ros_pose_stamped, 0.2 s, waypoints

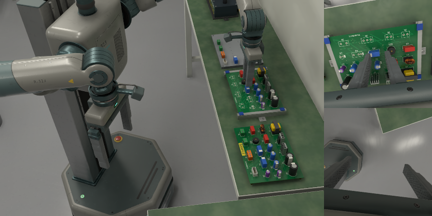R 386 -463 266, 0 0 -100, 0 -100 0, 128. L 617 135 70, 0 0 -100, -45 89 0, 34. Base. Camera 805 -1031 1039, -32 65 -69, 93 37 -7
right_pose: {position: {x: 0.3862, y: -0.4634, z: 0.2662}, orientation: {x: -1.000, y: 0.000, z: 0.001, w: 0.002}}
right_gripper: {position: 0.1280}
left_pose: {position: {x: 0.6172, y: 0.1350, z: 0.0704}, orientation: {x: 0.230, y: -0.973, z: -0.001, w: 0.000}}
left_gripper: {position: 0.0340}
base: {forward: 0.0000, left: 0.0000, turn_left: 0.000}

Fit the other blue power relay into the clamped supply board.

right_pose: {position: {x: 0.3863, y: -0.4622, z: 0.2667}, orientation: {x: -1.000, y: 0.000, z: 0.001, w: 0.001}}
left_pose: {position: {x: 0.5749, y: 0.2156, z: 0.0736}, orientation: {x: 0.230, y: -0.973, z: 0.000, w: -0.002}}
left_gripper: {position: 0.0390}
base: {forward: -0.0001, left: -0.0004, turn_left: -0.001}
